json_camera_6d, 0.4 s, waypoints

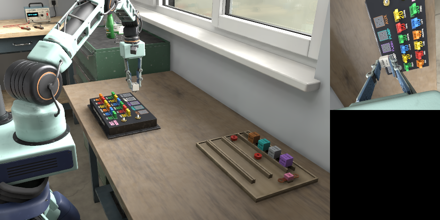R -137 -121 1518, 2 91 41, -91 18 -37, 29. Base. Camera 645, 0 -91 -41
{"arm": {"position": [-0.137, -0.121, 1.518], "rotation": [0.414, 0.363, -0.835, -0.910, 0.184, -0.371], "gripper": 0.029}, "base": [0.000, 0.000, 0.000]}

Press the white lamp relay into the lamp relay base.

{"arm": {"position": [-0.156, -0.105, 1.540], "rotation": [0.414, 0.368, -0.832, -0.910, 0.184, -0.371], "gripper": 0.000}, "base": [0.000, 0.000, 0.000]}
